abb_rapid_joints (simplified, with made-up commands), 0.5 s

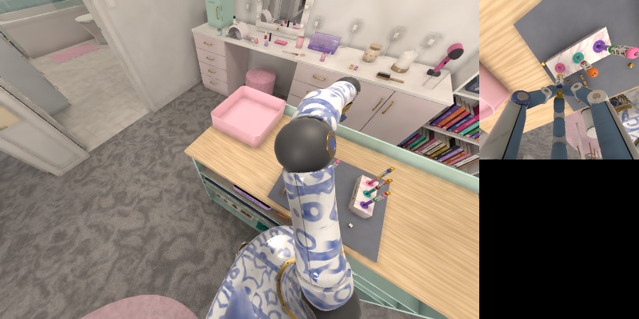R joints -62 42 -65 88 40 75 143, 523 173 192, 1 1 -100, -88 -48 -1, 10, tips 0 -12 147, 12 7 146, -11 7 146. Torso joints 503. Base. Camera -1 190 715, 47 31 -83, 55 -83 0
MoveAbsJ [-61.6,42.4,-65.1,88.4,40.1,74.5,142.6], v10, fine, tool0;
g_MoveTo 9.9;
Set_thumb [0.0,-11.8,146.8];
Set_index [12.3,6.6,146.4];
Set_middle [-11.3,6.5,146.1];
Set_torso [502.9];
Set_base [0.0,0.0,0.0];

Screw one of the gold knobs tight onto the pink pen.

MoveAbsJ [-63.9,45.7,-70.1,88.7,44.2,76.4,163.0], v40, fine, tool0;
g_MoveTo 8.4;
Set_thumb [0.0,-12.1,146.9];
Set_index [12.4,7.2,146.5];
Set_middle [-11.2,6.2,146.1];
Set_base [0.0,-0.1,0.0];
